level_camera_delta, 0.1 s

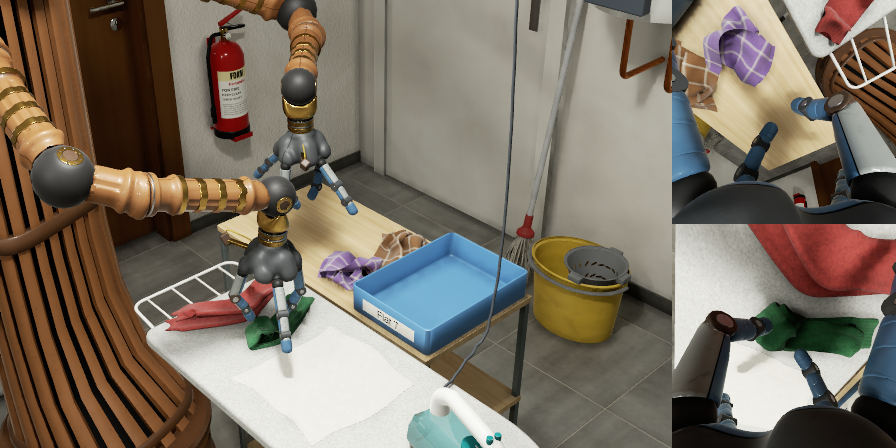R -171 1183 1605, -12 99 -1, 94 11 33, 49, tips 0 -35 179, 146 0 157, 0 35 179, -146 0 157. L -98 1087 1923, 0 100 0, -63 0 -78, 34, tips 0 27 179, 146 0 157, 0 -27 179, -146 0 158. Base. Camera 2124, -1 52 86, 100 2 0

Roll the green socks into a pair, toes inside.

R499500501500500500501i500500500m500500500r500500500 L499500501500500500501i500500500m500500500r500500500 B500500500
